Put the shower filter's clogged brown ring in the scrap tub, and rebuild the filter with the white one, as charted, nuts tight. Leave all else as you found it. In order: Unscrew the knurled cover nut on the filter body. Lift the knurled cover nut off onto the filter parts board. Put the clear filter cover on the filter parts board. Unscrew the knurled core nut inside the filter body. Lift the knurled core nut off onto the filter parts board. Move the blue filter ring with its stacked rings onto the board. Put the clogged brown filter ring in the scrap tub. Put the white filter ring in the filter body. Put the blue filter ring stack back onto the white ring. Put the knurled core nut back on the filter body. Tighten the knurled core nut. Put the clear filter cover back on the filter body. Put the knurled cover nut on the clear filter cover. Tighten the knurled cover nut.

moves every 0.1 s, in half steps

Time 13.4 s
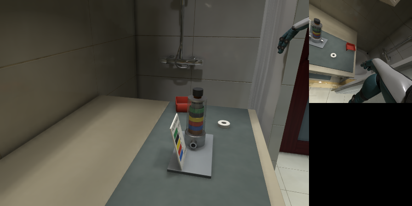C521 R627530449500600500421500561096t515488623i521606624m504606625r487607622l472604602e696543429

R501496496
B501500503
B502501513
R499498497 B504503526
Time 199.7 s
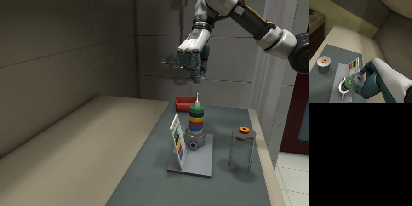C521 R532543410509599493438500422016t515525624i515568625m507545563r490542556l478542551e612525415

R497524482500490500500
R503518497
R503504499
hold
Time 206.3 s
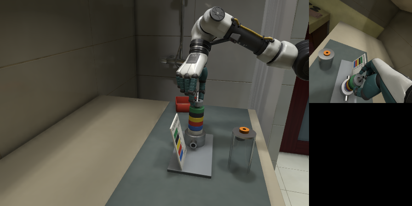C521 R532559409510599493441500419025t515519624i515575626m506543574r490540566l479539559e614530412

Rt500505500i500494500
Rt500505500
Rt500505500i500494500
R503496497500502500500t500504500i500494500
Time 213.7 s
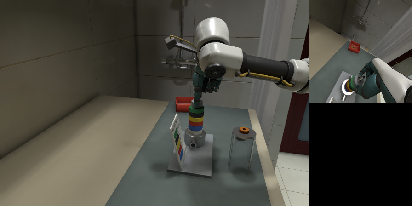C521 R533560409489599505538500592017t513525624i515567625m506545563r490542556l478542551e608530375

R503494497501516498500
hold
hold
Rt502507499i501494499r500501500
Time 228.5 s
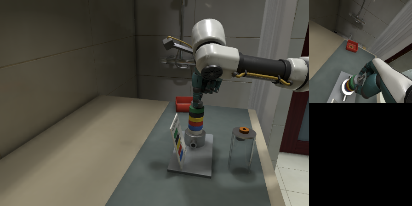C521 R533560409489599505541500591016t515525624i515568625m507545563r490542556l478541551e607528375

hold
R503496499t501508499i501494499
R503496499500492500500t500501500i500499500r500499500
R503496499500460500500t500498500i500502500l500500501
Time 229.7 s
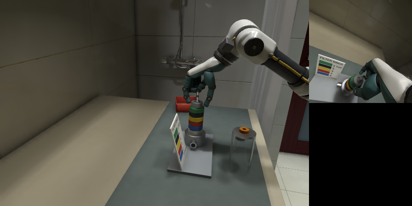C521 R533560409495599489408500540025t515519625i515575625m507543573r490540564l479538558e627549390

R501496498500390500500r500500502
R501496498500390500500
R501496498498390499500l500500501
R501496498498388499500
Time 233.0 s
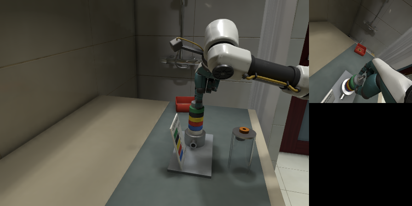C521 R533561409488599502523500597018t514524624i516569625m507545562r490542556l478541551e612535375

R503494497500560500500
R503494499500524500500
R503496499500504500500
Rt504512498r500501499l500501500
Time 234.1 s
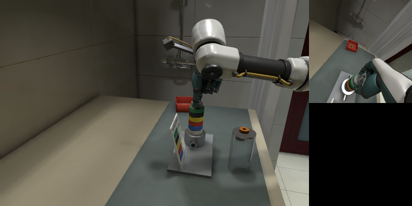C521 R533561409489599505540500592018t515524624i516569625m507545562r490543556l478542551e607528375

R503494499500494500500t501504499i500497499
R503494499500462500500t500499500i500501500
R504494501500426500500t500497500i501503500
R504496501500402500500t500495500i501504500
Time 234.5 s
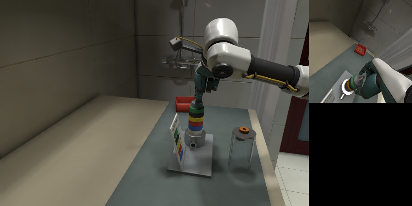C521 R533560409488599500505501600021t515522625i515571625m507545562r490543556l478542551e612535375

R504496501500394500500i501504500
R503498499502388501500t500497500i500502500m500499503r500499502l500499501
R500496500501386503500m500499506r500497503l501498505
R500496500500388500500i499500500r500498506l500499503
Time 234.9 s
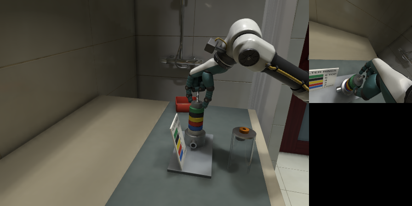C521 R533560409491599492431500572026t515518625i516574625m507544566r490541558l478541553e624547382

R500496500500390500500m500500506r500499504l501498505
R501496498500390500500m499500506l500500503
R501496498498390499500r500501504
R499496497498390499500m500500503l500500502
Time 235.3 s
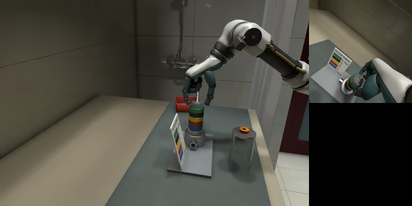C521 R533560409500599489400500500026t515518625i515575625m506544573r490541563l478540557e628548400

R499496497498388499500m500500502
R501496496498390499500r500500502
R501494496498392499500l501500501
R501494496498408499500r500499501
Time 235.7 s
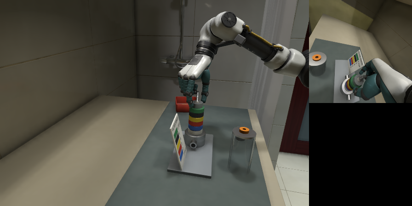C521 R533560409508599492429500429026t515518625i515575625m506544574r490541566l478540559e619536412

R501494496497444501500
Rl500499501
hold
hold
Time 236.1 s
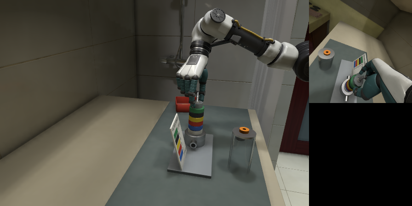C521 R533560409509599493441499419026t515518625i515575625m506544574r490540566l478539560e614531412

hold
hold
R501498498
hold
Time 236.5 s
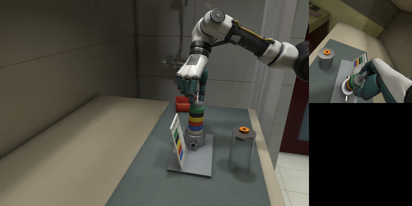C521 R533560409509599493441499419026t515518625i515575625m506544574r490540566l478539560e614531412

hold
Rt500503500i500498500
Rt500506500i500495500
hold
Rt500505500i500495500
Rt500505500i500495500
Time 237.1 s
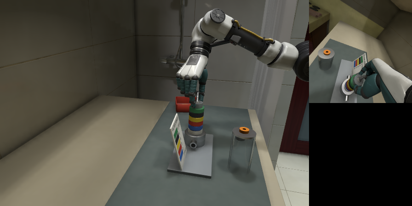C521 R533560409509599493441499419018t515524625i515570625m506544574r490540566l478539560e614531412

Rt500505500i500495500
Rt500505499i500495499
Rt501513496i502487496m500500497r500500497l501501498
Rt502520493i503480493
R503496499501522498500t502521493i503479493m500500497r500500497l501501497
R504496499501554498500t502521494m500500497r500500497l501500497
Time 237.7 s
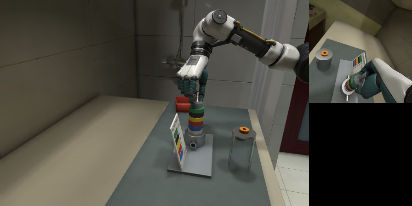C521 R533561409509599492432500427015t515526624i516568625m506544571r490540563l479540557e615532412

R504496499500572500500m500500497r500500497
R504496499501576503500m500500497r500500497l500500498
R504496499502576501500m500500497r500500497l500500498
R505496497500576500500
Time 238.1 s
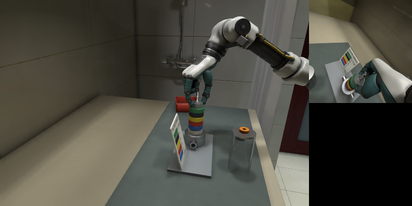C521 R533561409503599489404500473014t515526624i515568625m506544567r490540560l479540554e625543410

R503496499500574500500m500500497r500501497l500501498
R503496497500574500500
R503494497500558500500m500500497l500501498
R503494499502538501500
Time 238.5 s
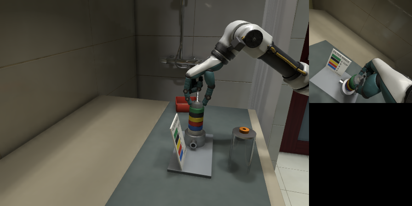C521 R533561409497599488402500519015t514526624i516568625m506544564r490541557l478541552e628548399

R503496499502526501500t504521494m500501498r500501499l500501498
R504494499500524500500
R503494499500524500500
R503496499503524499500r499502499
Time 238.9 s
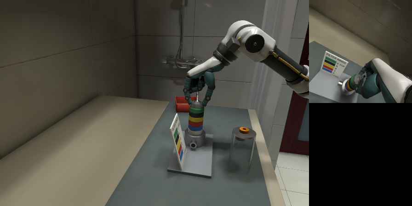C521 R533561409495599489407500536015t514526624i516568625m506545563r490542556l478542551e628549395

R503494499502524501500
R503494499500524500500
R503496499500524500500
R503494499500524500500t506521494
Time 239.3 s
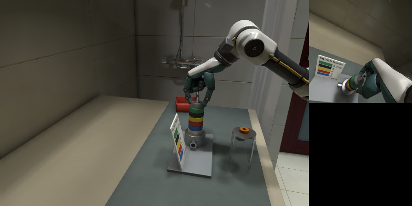C521 R533561409494599490414500552015t513526624i516568625m506545563r490543556l478542550e627549390

R503496499500496500500
hold
hold
hold
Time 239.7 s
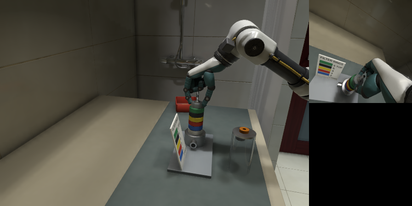C521 R533561409494599489412500548015t515526624i516568625m506545563r490543556l478542550e627549391

hold
R503496497500512500500
R503496497500524500500
R503496497500528500500
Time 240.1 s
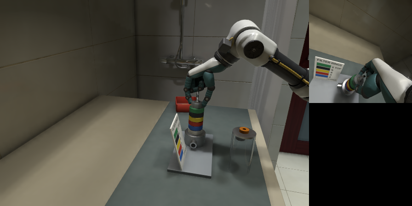C521 R533561409493599490418500557015t513526624i516568625m506545563r490543556l478542550e627549388

R503496499502528501500
R503496499502518501500t508521494i502480494
hold
hold
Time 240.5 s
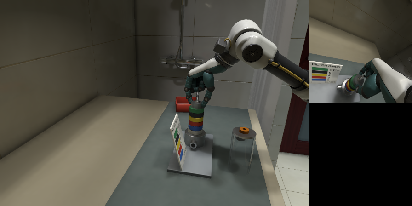C521 R533561409492599491424500565015t512526624i516568625m506545563r490543556l478542550e626549385

hold
Rt510522494
R503496499500504500500
R503496499500510500500
R503496499500512500500
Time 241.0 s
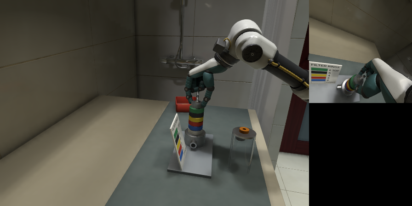C521 R533561409492599491426500567015t513526624i516568625m506545563r490543556l478542550e626549385

R503496499500514500500
R503496499500512500500
hold
hold
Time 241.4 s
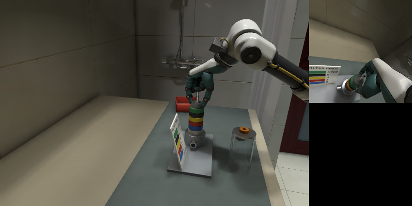C521 R533561409491599491430500572016t513525624i516568625m506545563r490543556l478542550e625548384

Rt508517496i501485496
Rt503506499i500495499
Rt500499500i500501500
R503494499t500497500i500503500
R503480497t501495500i500505500
R503460497t502482500i500518500m500499505r500498504l500498504
R501440496t502478500i499522500m500498507r500499503l500499503
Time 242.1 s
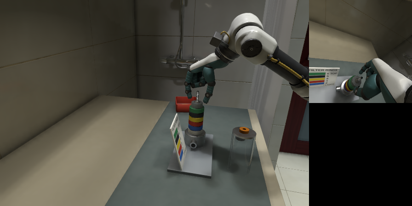C521 R533555409491599492431500572032t514515625i516580626m506544565r490542558l478541552e624547384

R503430497499500502500t501483500i499516500m500499509r500498507l501498506
R508430496492494506500m500500506r500500504l501499502
R515436494484488509500m500501504r500499503l501498503
R525452487477484513500r500500502l501499503
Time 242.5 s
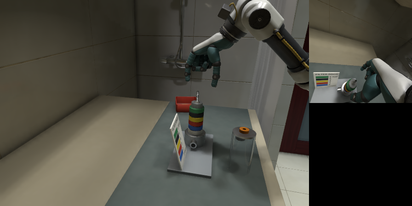C521 R534542408487598483427502568050t515502625i515591625m506544573r490541562l479539556e620544386

R539470477473482516500m500500502r500500502
R551488468472480516500m500500501r500500502
R560502461472480516500r500500502l500500501
R563516458472482516500
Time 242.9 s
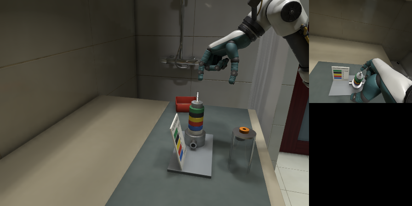C521 R545541401479590462418505556050t515502625i515591625m506544574r490541565l479538559e630551395

R566526455472480516500r500499501
R561536457471480518500l500501501
R553544463471480518500
R544554470472480516500
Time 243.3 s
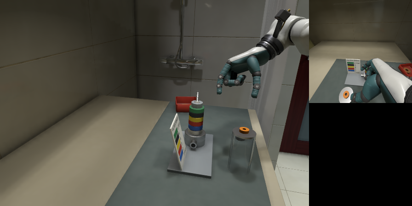C521 R556549392476578442410504543050t515502625i515591625m506544574r490540566l478539560e653558408

R535560476472480516500
R524568485472482516500
R514570490474484515500
R505556497479488512500
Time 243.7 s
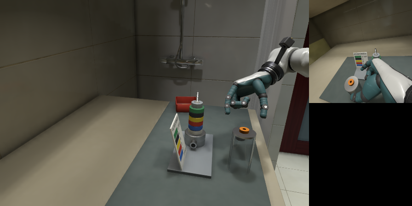C521 R561562388477562425405502530050t515502625i515591625m506544574r490540566l478539560e672556421

R502540501487492508500
R500520500492498504500
R500506500497500501500
hold
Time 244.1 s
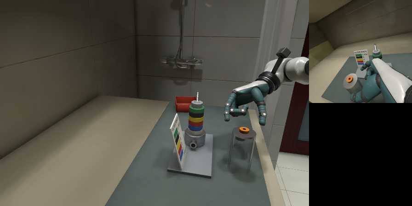C521 R561566389477558422404500528050t515502625i515591625m506544574r490540566l478539560e676555423

hold
R499498497
hold
R498502493
R494510485
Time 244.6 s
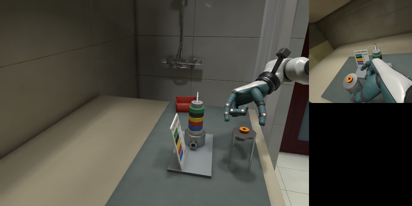C521 R561566388477558422404500528050t515502625i515591625m506544574r490540566l478539560e675555423

R491518476
R490520467
R489520465
R492518468
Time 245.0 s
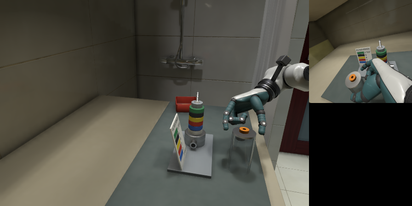C521 R559571383477558422404500528050t515502625i515591625m506544574r490540566l478539560e673560412

R495510477
hold
hold
hold
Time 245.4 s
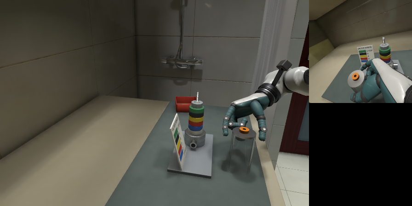C521 R559572380477558422404500528050t515502625i515591625m506544574r490540566l478539560e673561408

hold
Rt501504500i500495500
hold
Rt500504500
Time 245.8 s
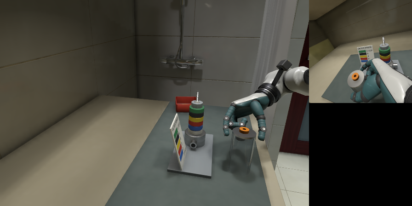C521 R559572380477558422404500528046t515505625i515587625m506544574r490540566l478539560e673561408

Rt500504500i500495500
Rt500504500i500495500
Rt500504500
Rt500504500i500495500
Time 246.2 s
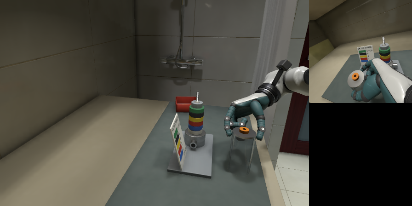C521 R559572380477558422404500528038t515509625i515582625m506544574r490540566l478539560e673561408

Ri500495500
Rt500503500
Rt500499500i500501500
Rt500505500i500494500m500500499l500500499
Rt501512499i501487498m500500497r500500497l501500497
R499496497t501518498i501482497
R499484497m500500497r500500497
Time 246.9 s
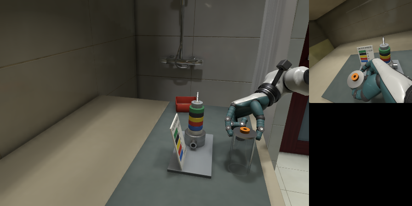C521 R559572380477558422404500528034t515512625i515578625m506544572r490540564l479539558e673561408

R501466498500498500500t501519497i502482497m500500497r500500497l501500498
R498440499500496500500m500500497l501500498
R495416503500494500500m500500497r500500497l500500498
R491404509500494500500m500500497r500500497l500500498
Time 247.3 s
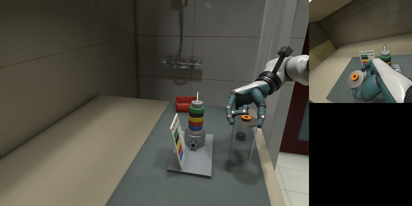C521 R558561381479558421403500526033t514513624i515578625m506544568r490540561l479539555e669559413

R487402515500492500500
R478400522500492500500m500500497r500501497l500501498
R471402530500492500500
R466408539500492500500
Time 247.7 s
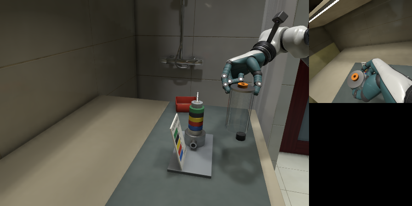C521 R554541386484558420402500520033t514513624i516578625m506544565r490540558l478540553e658550427

R462418544500494500500t502518498m500501498r500501499l500501498
R456424551499494502500
R449430557499494502500
R445438564500492500500r499501499l500501499
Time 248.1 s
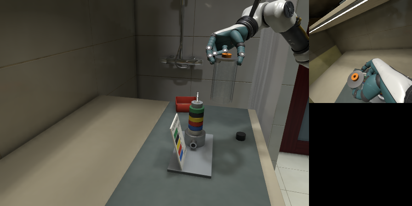C521 R545525397488558419401500515034t514513624i516578625m506545563r490541557l478541551e646538438

R445448564500492500500
R449472559502492501500
R458498549502494501500
R476518528500496500500
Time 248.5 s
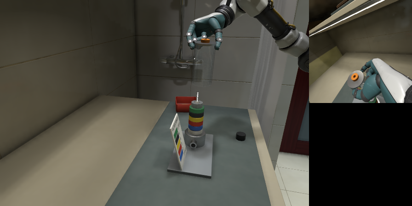C521 R534520410493558419400500509034t514513624i516578625m506545563r490542556l478542551e634530438

R492526510499498502500
R502516501
R503504497
hold
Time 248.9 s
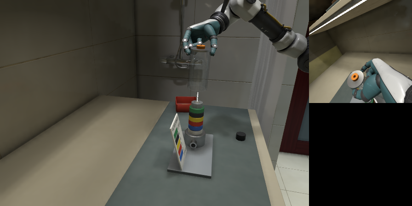C521 R532524412493558419400500508034t514513624i516578625m506545563r490542556l478542551e634530437

hold
hold
hold
R503494497
Rt503518498i501482497r500501500
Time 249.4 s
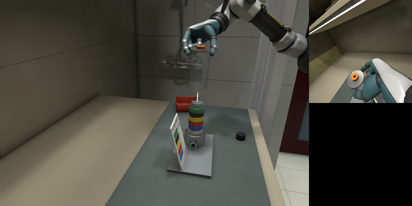C521 R532524411493558419400500508034t514513624i516578625m506545563r490542556l478542551e633530437

hold
hold
R502506501497500497500
R503518503495500496500
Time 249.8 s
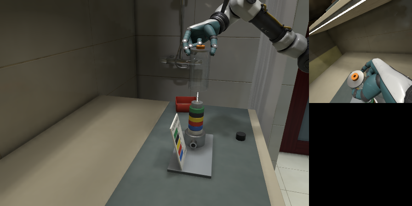C521 R532524412493557418400501508034t516513624i514578625m506545563r490543556l478542551e633530437

R503534503495500496500
R502544501
R501548496
R503548497
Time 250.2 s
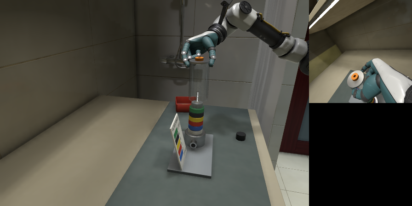C521 R532534412494556417400503508034t516513624i514578625m506545563r490543556l478542551e635533436

R503544497
R503540499
R503548499t500518498
R501554496
